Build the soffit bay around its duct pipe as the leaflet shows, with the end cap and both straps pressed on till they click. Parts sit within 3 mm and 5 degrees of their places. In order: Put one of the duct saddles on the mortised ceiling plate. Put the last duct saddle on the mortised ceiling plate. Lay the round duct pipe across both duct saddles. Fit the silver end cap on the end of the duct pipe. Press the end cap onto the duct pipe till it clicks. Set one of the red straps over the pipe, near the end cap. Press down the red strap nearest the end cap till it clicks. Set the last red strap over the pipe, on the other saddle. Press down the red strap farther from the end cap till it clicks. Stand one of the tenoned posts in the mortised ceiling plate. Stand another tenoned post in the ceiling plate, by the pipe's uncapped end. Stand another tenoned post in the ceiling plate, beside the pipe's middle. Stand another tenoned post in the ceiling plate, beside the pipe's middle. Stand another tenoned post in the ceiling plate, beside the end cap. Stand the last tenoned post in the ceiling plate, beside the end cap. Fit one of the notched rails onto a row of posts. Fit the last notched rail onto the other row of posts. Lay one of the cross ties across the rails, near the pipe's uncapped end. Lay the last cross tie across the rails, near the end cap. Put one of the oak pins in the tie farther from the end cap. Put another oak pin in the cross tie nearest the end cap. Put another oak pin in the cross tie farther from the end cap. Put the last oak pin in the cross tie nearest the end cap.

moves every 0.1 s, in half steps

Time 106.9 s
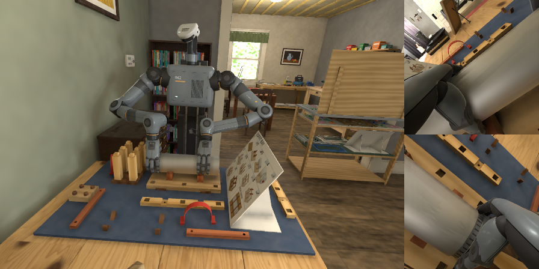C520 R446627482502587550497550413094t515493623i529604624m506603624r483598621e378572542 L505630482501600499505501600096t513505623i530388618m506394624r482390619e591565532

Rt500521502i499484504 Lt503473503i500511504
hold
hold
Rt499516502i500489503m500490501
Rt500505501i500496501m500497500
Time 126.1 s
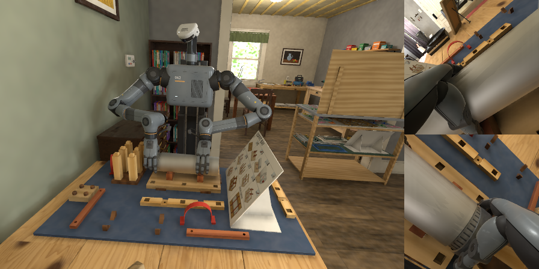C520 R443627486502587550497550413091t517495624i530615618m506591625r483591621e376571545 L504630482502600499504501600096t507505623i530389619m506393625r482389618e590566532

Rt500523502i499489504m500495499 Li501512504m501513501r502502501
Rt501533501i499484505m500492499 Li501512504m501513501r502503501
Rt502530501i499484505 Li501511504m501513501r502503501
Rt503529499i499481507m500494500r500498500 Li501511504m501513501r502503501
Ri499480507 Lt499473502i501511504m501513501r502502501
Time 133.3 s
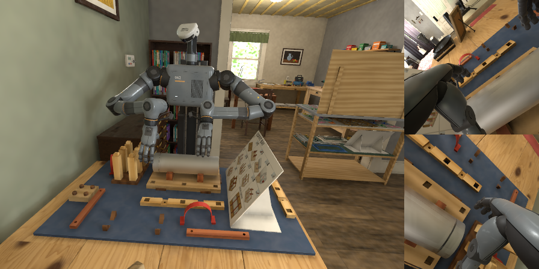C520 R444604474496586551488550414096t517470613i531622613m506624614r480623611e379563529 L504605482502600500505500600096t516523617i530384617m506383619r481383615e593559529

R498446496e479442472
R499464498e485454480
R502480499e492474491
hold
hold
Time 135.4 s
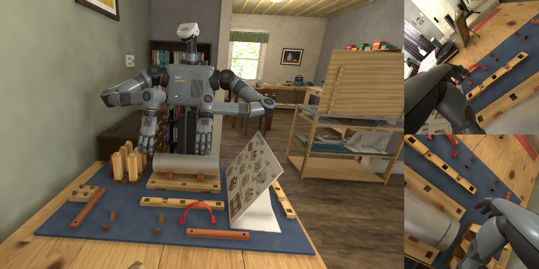C520 R443594473496586551488550414096t517470613i531622613m506624614r480623611e376553525 L503593465502600500505500600096t516523617i530384617m506383619r481383615e589555519

R500458500e500460500 L500458500e500460500
R501450502e501454497 L501450502e500454500
R501446502e499454498 L501446502e501454497
R500454500e499458498 L500454500e499458498
R499462498e500460500 L499460498e500460500
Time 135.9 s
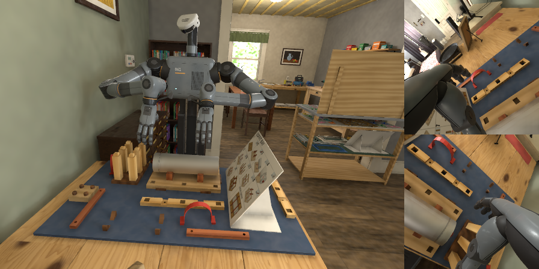C520 R444581474496586551488550414096t517470613i531622613m506624614r480623611e376541525 L503580465502600500505500600096t516523617i530384617m506383619r481383615e589543519

R500472500e501462502 L499470498e499462503
R500486500e501476502 L500486500e502476504
L501498502
hold
R500498500
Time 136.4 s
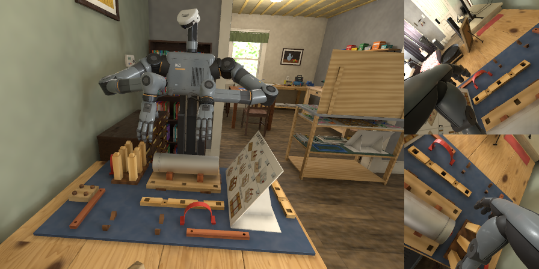C520 R444578473496586551488550414096t517470613i531622613m506624614r480623611e376536525 L503578465502600500505500600096t516523617i530384617m506383619r481383615e589538519

hold
L500496500
L504488494500502500500
L509478485500504500500
L517460473500506500500
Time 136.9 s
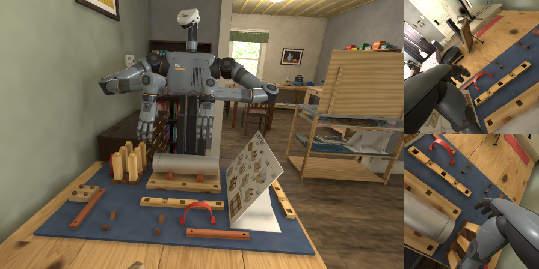C520 R444578474496586551488550414096t517470613i531622613m506624614r480623611e376536525 L504574463502600500507500600096t516523617i530384617m506383619r481383615e590537519

L524442464500506500500
L529430455500508500500
L531424452500510500500
L530426452500510500500
L527432456500508500500
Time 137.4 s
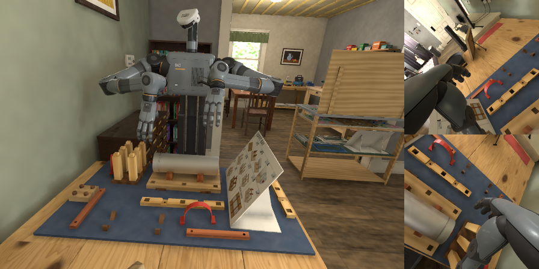C520 R444578474496586551488550414096t517470613i531622613m506624614r480623611e376536525 L512556451502600500515500599096t516523617i530384617m506383619r481383615e594526518

L521450467500506500500
L515466478500504500500e506476498
L507482491
L503492497
L500500500
hold
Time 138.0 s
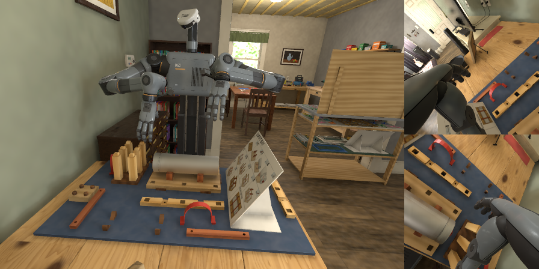C520 R444578474496586551488550414096t517470613i531622613m506624614r480623611e376536525 L515549446502600500517500598096t516523617i530384617m506383619r481383615e595521517

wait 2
R500502500
R503512497499498498500e509520505
R506530493497496499500e522550515
R505552491e537578525
R502566495e547592539
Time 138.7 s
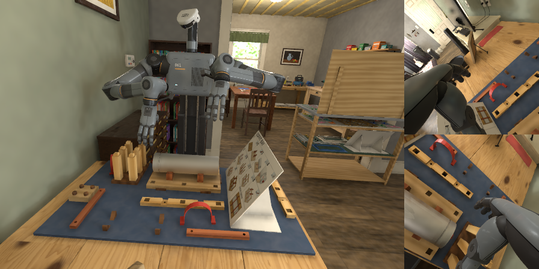C520 R444584472495587550490549413096t517470613i531622613m506624614r480623611e380546528 L515549446502600500517500598096t516523617i530384617m506383619r481383615e595521517

R497570503500502500500e552592550
R493562509e546574550
R493544509501502502500e533546536
R496522506e517520514
hold
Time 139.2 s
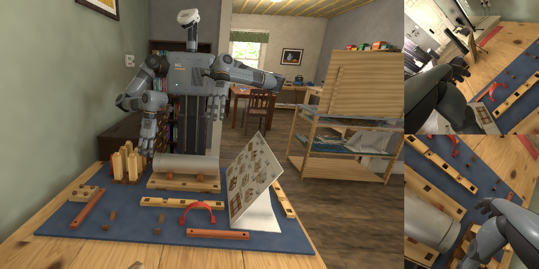C520 R443597474496586551489550414096t517470613i531622613m506624614r480623611e390562538 L515549447502600500517500598096t516523617i530384617m506383619r481383615e595521517

hold
hold
hold
Rt500501501i500499502m500496502
Rt500505503i499494505m500471504r501485505
Rt500511506i499488508m500437489r505445500
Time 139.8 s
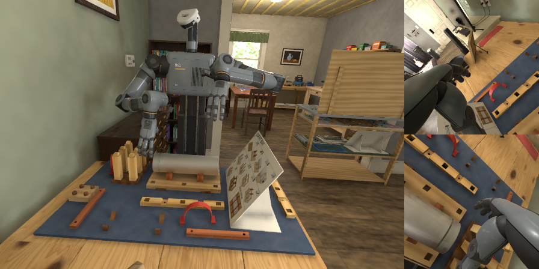C520 R443598474496586550489550414096t517472614i531620615m506614617r481619612e390562538 L515549446502600500517500598096t516523617i530384617m506383619r481383615e595521517

Rt500514507i499486508m500434469r506427476
Rt500512506i499489506m500455460r504440454
hold
Rm500494488
Rm500498495r500499493
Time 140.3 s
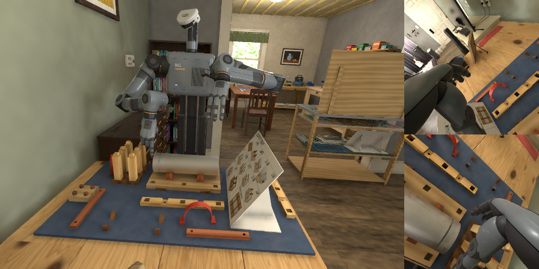C520 R443598474496586550489550414071t517487622i529606624m506545577r487540571e390562538 L515549446502600500517500598096t516523617i530384617m506383619r481383615e595521517

Rt500501501i500498501m500499498r500500495
R494490501500504500500t499507502i499493502
R482480499499510503500t500511501i499489501
R460480498493520505500t500514500i499488500
R437486496488532507500t500512496i499490497
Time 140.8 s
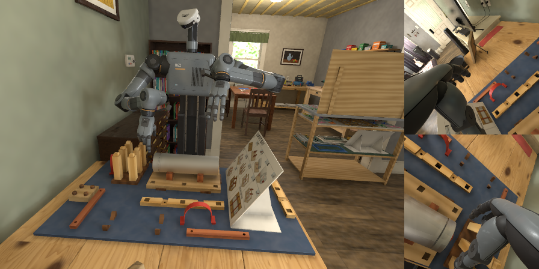C520 R439595473498587549481548414053t517499624i528593625m506544575r487540567e388561539 L515549446502600500517500598096t516523617i530384617m506383619r481383615e595521517

R418494496485542511500t500512489i499489490
R405500497481550512500t500512485i499487484
R401506503481552512500t500511488i499490487
R404508511482552514500t500508495i500493495
R408508520482554514500t500503500i500498500m500500499r500500499
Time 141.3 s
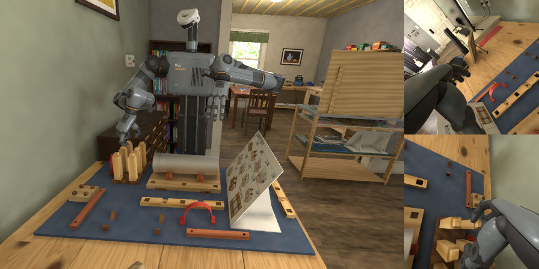C520 R415595473507594533440530426026t517517608i527576609m506544575r487540567e381561552 L514549446502600500517500598096t516523617i530384617m506383619r481383615e595521517

R413508531480554515500t500501500i500499500m500500499r500500501
R418508546480554515500t500502499i500497499r500500501e484498568
R422508557482554514500t500508498i499491497m500500498r500500498
R427516564482552514500t500502499i500498499m500500501r500500499
R433528566482550514500t500503499i500497499m500500499r500500499
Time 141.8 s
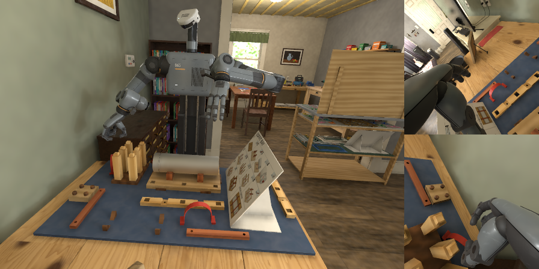C520 R393598485506599512408510462016t517523607i526569608m506544574r487540565e378561571 L515549446502600500517500598096t516523617i530384617m506383619r481383615e595521517

R445546559485542511500t500498500i500503501m500500501r500500501
R457562547489534509500r500500501
R472574532494524507500m500500501e511502535
R484576518497514503500
R491564508497506503500
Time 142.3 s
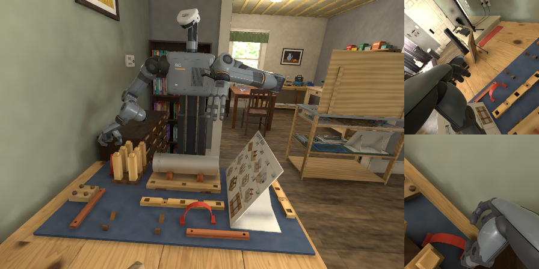C520 R382614495501600501401501488020t517521607i526572609m506544575r487540566e381562585 L515549446502600500517500598096t516523617i530384617m506383619r481383615e595521517

R497550503498502501500
R499530503
R501510502500500500500
hold
hold
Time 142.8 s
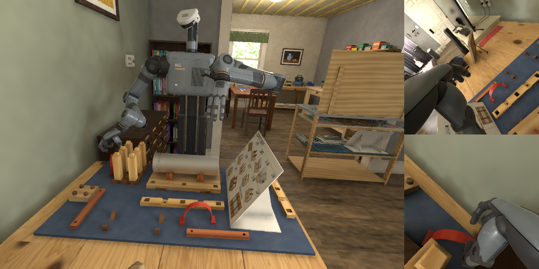C520 R382621496500600501401500489020t517521607i526572609m506544575r487540566e382563585 L515549446502600500517500598096t516523617i530384617m506383619r481383615e595521517

R502514499
R503530501
R503534501
R501530502
R501520502
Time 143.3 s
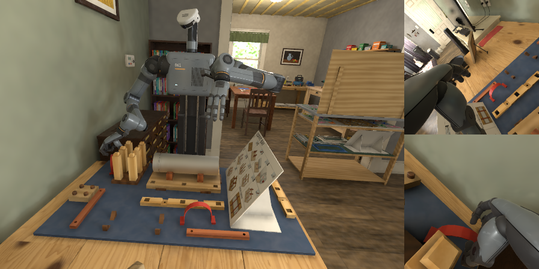C520 R382628496500600501401500489020t517521607i526572609m506544575r487540566e384565585 L515549446502600500517500598096t516523617i530384617m506383619r481383615e595521517

hold
hold
hold
Rt500504500i500495500
hold
Rt500504500i500495500
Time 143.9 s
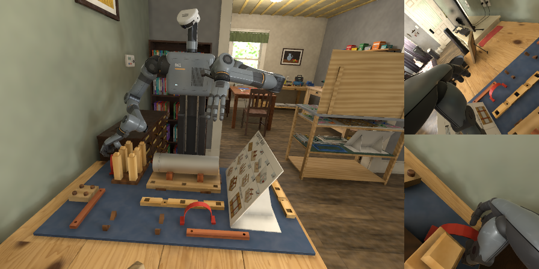C520 R382629496500600501401500489014t517524607i526567609m506544575r487540566e384565585 L515549446502600500517500598096t516523617i530384617m506383619r481383615e595521517

Ri500495500
Rt500502500i500495500
Rt500502500i500495500
Rt500503500i500495500
Rt500502500i500500501
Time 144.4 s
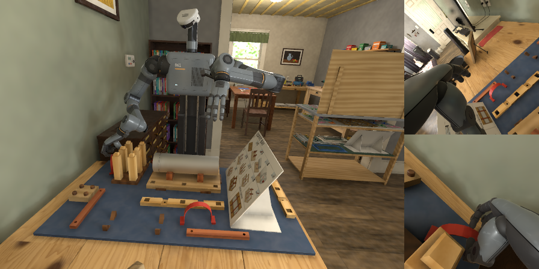C520 R382629496500600501401500489008t517527608i525561609m506544575r487540566e384565585 L515549446502600500517500598096t516523617i530384617m506383619r481383615e595521517

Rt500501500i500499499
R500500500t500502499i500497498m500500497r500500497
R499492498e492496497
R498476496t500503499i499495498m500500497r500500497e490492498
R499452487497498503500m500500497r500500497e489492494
